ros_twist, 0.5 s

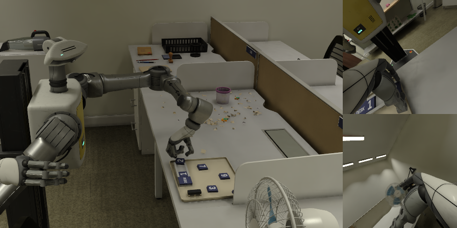R 110 -596 355, 95 26 -18, 31 -90 31, 104, tips 9 -10 133, 25 112 135, 7 113 135, -11 113 131. L 527 33 28, 15 0 -99, 99 3 15, 20, tips 16 -25 123, 17 -76 123, 7 -47 80, -11 -44 71. Base. Camera 266 -1633 920, 12 92 -38, 99 -13 1

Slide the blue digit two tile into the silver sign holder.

right_twist: {linear: {x: 0.000, y: 0.000, z: 0.000}, angular: {x: 0.00, y: 0.00, z: 0.00}}
right_gripper: {position: 0.104}
right_thumb: {thumb_x: 0.000, thumb_y: 0.000, thumb_z: 0.000}
right_index: {index_x: 0.000, index_y: 0.000, index_z: 0.000}
right_middle: {middle_x: 0.000, middle_y: 0.000, middle_z: 0.000}
right_ring: {ring_x: 0.000, ring_y: 0.000, ring_z: 0.000}
left_twist: {linear: {x: 0.015, y: -0.025, z: -0.009}, angular: {x: 0.00, y: -0.08, z: 0.00}}
left_gripper: {position: 0.020}
left_thumb: {thumb_x: 0.000, thumb_y: 0.000, thumb_z: 0.000}
left_index: {index_x: 0.000, index_y: 0.000, index_z: 0.000}
left_middle: {middle_x: 0.000, middle_y: 0.000, middle_z: 0.000}
left_ring: {ring_x: 0.000, ring_y: 0.000, ring_z: 0.000}
cmd_vel: {linear: {x: 0.000, y: 0.000}, angular: {z: 0.000}}
